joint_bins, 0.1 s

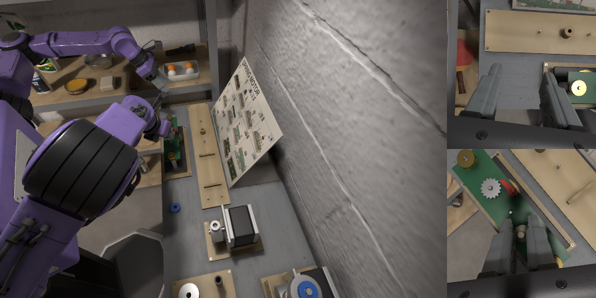R joints 131 0 57 106 89 42 49, 442 123 153, 35 32 -88, 67 -74 -1, 17. L joints 128 84 55 115 73 72 -15, 523 344 187, 45 -22 -86, -44 -90 0, 45. Torso joints 781. Base. Camera 374 -417 721, 29 54 -79, 87 -49 -2

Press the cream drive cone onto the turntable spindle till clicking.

127 127 127 128 127 127 129 25 128 128 128 128 128 128 128 122 128 128 128 128
